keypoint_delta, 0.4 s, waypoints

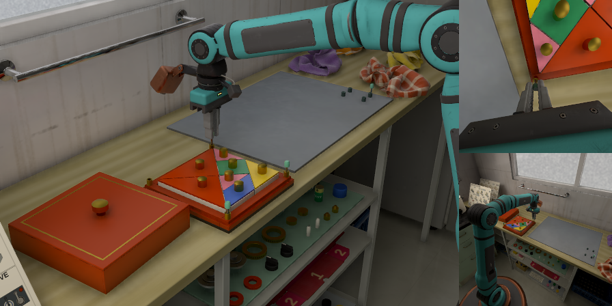R -40 628 1330, 0 100 0, -58 0 -81, 11. Base. Camera 1507, 0 46 89, 100 -1 0

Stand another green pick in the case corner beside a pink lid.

R500510500493500491506500509 B500500500
